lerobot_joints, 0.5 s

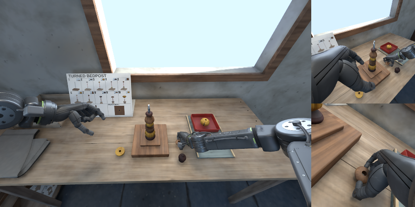R joints 77 41 -124 100 15 -35 112, 508 -133 788, -2 24 -97, 100 6 0, 22, tips 14 15 90, 14 62 91, 5 37 58, -9 34 51, -18 33 46. L joints 88 90 -80 136 105 -45 39, 386 192 1118, -16 -59 -79, -96 27 0, 33, tips 13 -8 105, 13 -71 105, 5 -36 63, -8 -33 55, -18 -32 50. Torso joints 757. Base. Head 0 42. Camera 137 1 1434, 74 0 -67, 0 -100 0
{"right_j1.pos": 77.4, "right_j2.pos": 40.5, "right_j3.pos": -123.9, "right_j4.pos": 99.5, "right_j5.pos": 15.5, "right_j6.pos": -35.2, "right_j7.pos": 111.6, "right_grip.pos": 27, "right_thumb_x.pos": 13.9, "right_thumb_y.pos": 15.1, "right_thumb_z.pos": 90.2, "right_index_x.pos": 13.6, "right_index_y.pos": 62.0, "right_index_z.pos": 91.4, "right_middle_x.pos": 5.4, "right_middle_y.pos": 36.6, "right_middle_z.pos": 57.8, "right_ring_x.pos": -8.7, "right_ring_y.pos": 34.0, "right_ring_z.pos": 51.4, "right_little_x.pos": -18.4, "right_little_y.pos": 33.4, "right_little_z.pos": 46.3, "left_j1.pos": 87.5, "left_j2.pos": 90.3, "left_j3.pos": -80.0, "left_j4.pos": 135.5, "left_j5.pos": 105.5, "left_j6.pos": -45.1, "left_j7.pos": 39.0, "left_grip.pos": 41, "left_thumb_x.pos": 12.8, "left_thumb_y.pos": -7.8, "left_thumb_z.pos": 104.6, "left_index_x.pos": 12.6, "left_index_y.pos": -71.0, "left_index_z.pos": 105.5, "left_middle_x.pos": 4.9, "left_middle_y.pos": -36.5, "left_middle_z.pos": 62.6, "left_ring_x.pos": -8.4, "left_ring_y.pos": -33.3, "left_ring_z.pos": 55.1, "left_little_x.pos": -17.9, "left_little_y.pos": -32.4, "left_little_z.pos": 50.2, "t1.pos": 757.5, "forward.pos": 0.0, "left.pos": 0.0, "turn_left.pos": 0.0, "pan.pos": -0.1, "tilt.pos": 42.0}

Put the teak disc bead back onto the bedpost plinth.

{"right_j1.pos": 80.7, "right_j2.pos": 41.7, "right_j3.pos": -124.5, "right_j4.pos": 102.8, "right_j5.pos": 18.6, "right_j6.pos": -36.4, "right_j7.pos": 109.8, "right_grip.pos": 25, "right_thumb_x.pos": 13.8, "right_thumb_y.pos": 16.2, "right_thumb_z.pos": 90.1, "right_index_x.pos": 13.6, "right_index_y.pos": 59.4, "right_index_z.pos": 91.0, "right_middle_x.pos": 5.4, "right_middle_y.pos": 36.6, "right_middle_z.pos": 59.4, "right_ring_x.pos": -8.7, "right_ring_y.pos": 34.0, "right_ring_z.pos": 53.1, "right_little_x.pos": -17.4, "right_little_y.pos": 33.5, "right_little_z.pos": 47.2, "left_j1.pos": 87.5, "left_j2.pos": 90.3, "left_j3.pos": -80.0, "left_j4.pos": 135.5, "left_j5.pos": 105.5, "left_j6.pos": -45.1, "left_j7.pos": 39.0, "left_grip.pos": 41, "left_thumb_x.pos": 12.0, "left_thumb_y.pos": -7.2, "left_thumb_z.pos": 104.9, "left_index_x.pos": 12.5, "left_index_y.pos": -71.5, "left_index_z.pos": 105.4, "left_middle_x.pos": 4.9, "left_middle_y.pos": -36.6, "left_middle_z.pos": 61.9, "left_ring_x.pos": -8.1, "left_ring_y.pos": -33.3, "left_ring_z.pos": 54.8, "left_little_x.pos": -17.6, "left_little_y.pos": -32.5, "left_little_z.pos": 50.3, "t1.pos": 757.6, "forward.pos": -0.1, "left.pos": -0.1, "turn_left.pos": 0.0, "pan.pos": -0.1, "tilt.pos": 42.0}
